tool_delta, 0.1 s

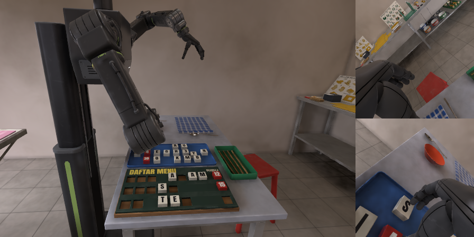R -135 431 854, -1 100 -1, -5 1 100, 51, tips 12 7 105, 20 71 106, 5 71 105, -8 34 56, -18 33 50. L 78 12 1014, 0 100 0, -99 0 -11, 81, tips 13 10 103, 18 -89 104, 3 -90 105, -11 -90 102, -24 -88 86. Base. Camera 482, 1 32 95, 100 -3 0

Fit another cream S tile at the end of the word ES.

R509534505499500501501t500500500i500500500r500500500l499500499 L500500500500500500500 B500500500
